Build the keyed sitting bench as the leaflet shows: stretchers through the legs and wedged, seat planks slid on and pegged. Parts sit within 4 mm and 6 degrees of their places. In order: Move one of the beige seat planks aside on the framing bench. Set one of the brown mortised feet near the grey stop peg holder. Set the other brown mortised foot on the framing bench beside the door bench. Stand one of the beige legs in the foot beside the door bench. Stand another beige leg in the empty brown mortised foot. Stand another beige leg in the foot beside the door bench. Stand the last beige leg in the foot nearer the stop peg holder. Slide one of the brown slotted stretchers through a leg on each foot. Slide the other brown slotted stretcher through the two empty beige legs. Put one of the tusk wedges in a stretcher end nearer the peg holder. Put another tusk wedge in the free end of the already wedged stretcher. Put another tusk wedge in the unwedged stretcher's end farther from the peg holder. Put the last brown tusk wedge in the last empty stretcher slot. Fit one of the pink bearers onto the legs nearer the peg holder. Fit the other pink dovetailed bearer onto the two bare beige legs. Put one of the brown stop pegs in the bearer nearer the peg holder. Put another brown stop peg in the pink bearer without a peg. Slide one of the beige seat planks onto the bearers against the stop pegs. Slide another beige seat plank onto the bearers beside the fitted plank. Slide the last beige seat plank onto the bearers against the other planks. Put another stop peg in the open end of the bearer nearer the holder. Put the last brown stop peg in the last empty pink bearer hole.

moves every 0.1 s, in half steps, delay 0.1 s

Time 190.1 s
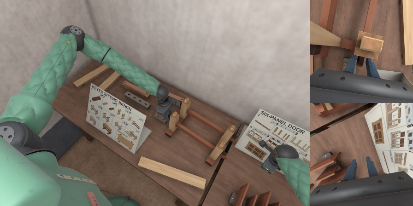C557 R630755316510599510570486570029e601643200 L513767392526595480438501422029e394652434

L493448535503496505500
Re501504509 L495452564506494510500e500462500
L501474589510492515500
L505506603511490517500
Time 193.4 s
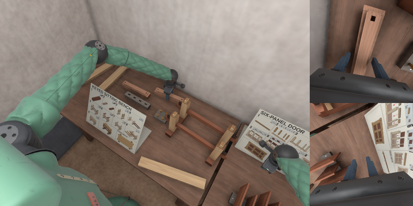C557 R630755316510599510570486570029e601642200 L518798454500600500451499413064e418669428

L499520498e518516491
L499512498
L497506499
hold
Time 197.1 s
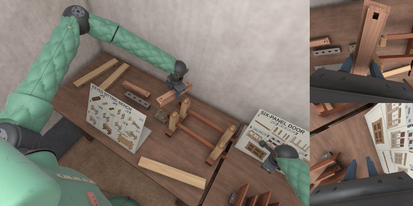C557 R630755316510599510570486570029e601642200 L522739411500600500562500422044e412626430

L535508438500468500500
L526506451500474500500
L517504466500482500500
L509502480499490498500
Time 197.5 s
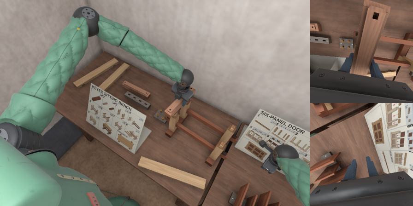C557 R630755316510599510570486570029e601642200 L529741400499600500576501435044e421626427

L505500490499494498500
L501500494
L499498498500498500500
L497498499
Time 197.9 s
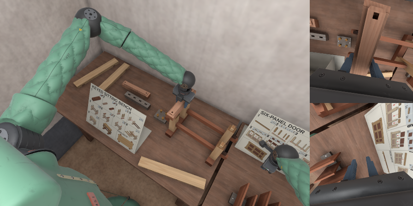C557 R630755316510599510570486570029e601642200 L530741399500600500578500438044e422627427

hold
hold
L496506498
L498510497
L498514497
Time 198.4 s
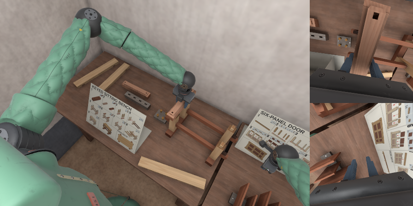C557 R630755316510599510570486570029e601642200 L530742398500600500578500438044e422627427

L497512499
L496516500e512506497
L497518499e512508497
L497522499
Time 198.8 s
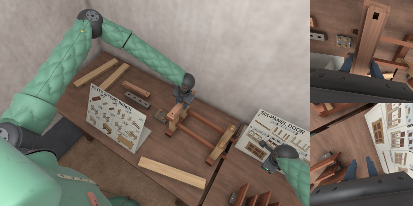C557 R630755316510599510570486570029e601642200 L530745398500600500578500438044e423628427

L497522499
L497516499
L497510499
L497504499
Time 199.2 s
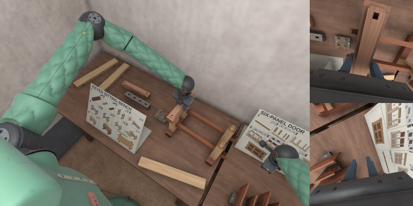C557 R630755316510599510570486570029e601642200 L530749398500600500578500438044e424631427

L497502499
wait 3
L497500499500500500516
hold
hold
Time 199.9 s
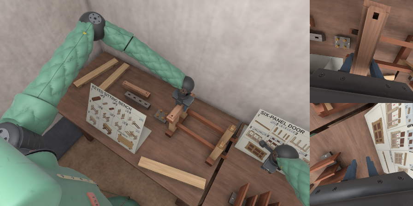C557 R630755316510599510570486570029e601642200 L530750398500600500578500438045e424631427

hold
hold
hold
L497480499
L497456502
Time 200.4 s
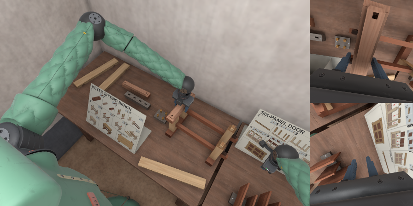C557 R630755316510599510570486570029e601642200 L530749398500600500578500438060e424630427

L489430509500506500500e478464502
L477420517500514500500e469458503
L464434529500524500500
R497500499 L453456541500534500500
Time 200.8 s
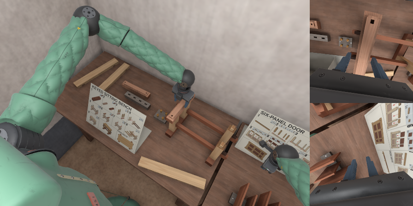C557 R630755316510599510570486570029e601642200 L527735401500600500574500433060e416622428

L447472547500540500500
L445476548500540500497e441496511
L444486549500538500500e444498509
L441494553500538500500e440506509
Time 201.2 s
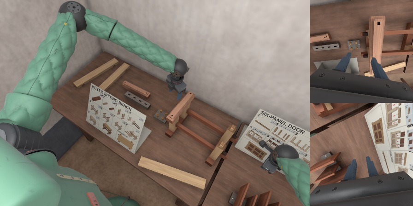C557 R630755316510599510570486570029e601642200 L517729411500600500552500415057e402621431

L435514557500540500500e443520510
L432534561500538500500e443528510
L430556562500536500500e447536510
L432568561500534500500e445560511
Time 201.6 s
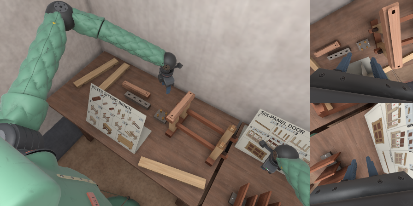C557 R630755316510599510570486570029e601642200 L504733423500600500527500404057e388626433

L435570557500530500500e447572510
L433574559500530500500
L432572561502532499500
L433572559502532499500
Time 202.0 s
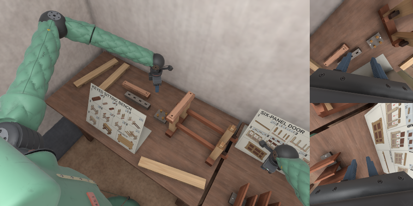C557 R630755316510599510570486570029e601642200 L490748436500600499504499400057e376638434

L435572557502530499500e474534500
L435572557501530502500
Re501502509 L437568558500530500500e470548497
L434572560500530500500e462564496
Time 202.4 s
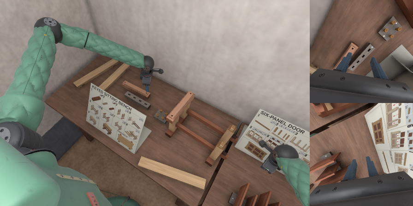C557 R630755316510599510570486570029e601642200 L477763449500600500481500402057e368646434

L433574559502530499500e471552495
L434572557502530499500
L441564553502528499500
L444562547500526500500
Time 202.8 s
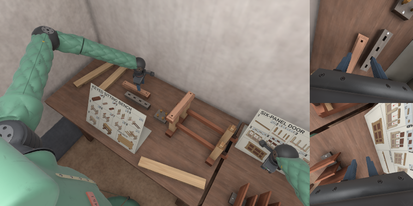C557 R630754316510599510570486570029e602641201 L463778462500600500460500408057e361655433

L460544537500520500500
L473530524502514499500
L484518512503508501500
L489510509503504501500
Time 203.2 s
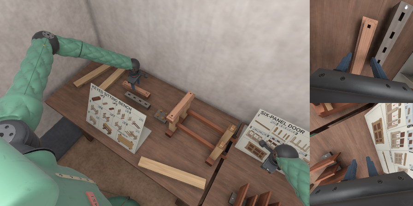C557 R630755316510599510570486570029e602641201 L456787469501600500448500415057e360659432

L495504503500502500500
hold
hold
hold
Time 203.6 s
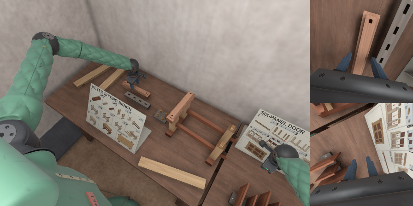C557 R630755316510599510570486570029e602641201 L455788470500600500447500415057e359659432

hold
hold
L501500497
hold
L501500497
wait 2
L499514498
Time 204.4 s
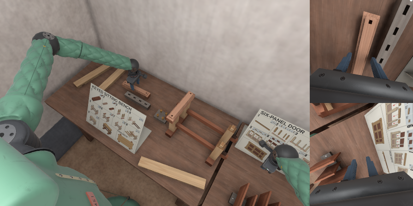C557 R630755316510599510570486570029e602641201 L455788470500600500447500415057e360659432

L499528498
L499540498
L500542500
L498540497
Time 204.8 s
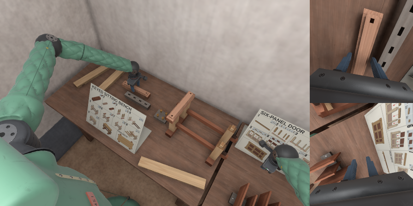C557 R630755316510599510570486570029e602641201 L455796470500600500447500415057e363663432

L499530498502502499500
L499520498
L501512497e517506501
L499506498
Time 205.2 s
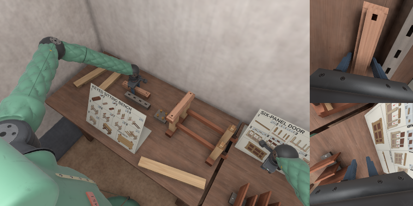C557 R630755316510599510570486570029e602641201 L455801470500600500446500416057e365666432

hold
hold
L499498498500500500460
L499500498500500500460
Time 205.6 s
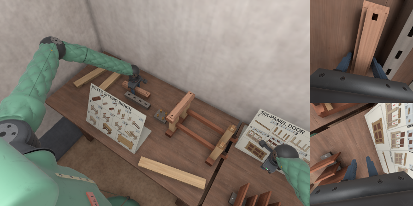C557 R630755316510599510570486570029e602641201 L455801470500600500446500416057e365666432

L499500498500500500460
L499500498500500500460
L499500498500500500490
L499500498500500500490
L499500498500500500490
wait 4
L499480498
